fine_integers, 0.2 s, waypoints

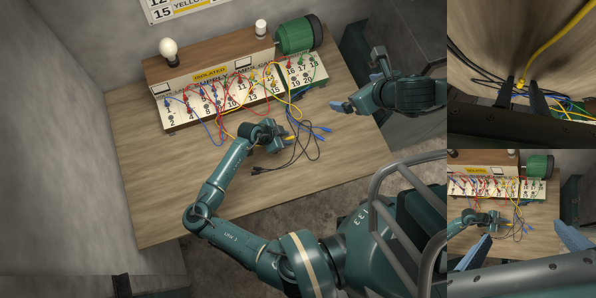R 400 -41 1260, 53 8 -84, 26 -96 7, 110. L 468 69 876, 0 -65 -76, 100 0 0, 27. Base. Camera 80 329 2051, 34 -3 -94, -30 -95 -8
40002,-4094,125983,-29798,-4305,-8829,11000,46794,6883,87569,18063,18175,-6709,2695,0,0,0

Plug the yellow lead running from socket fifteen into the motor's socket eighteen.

40030,-4106,125978,-29802,-4296,-8825,11000,46781,6879,87372,18072,18187,-6725,0,9,1,-1
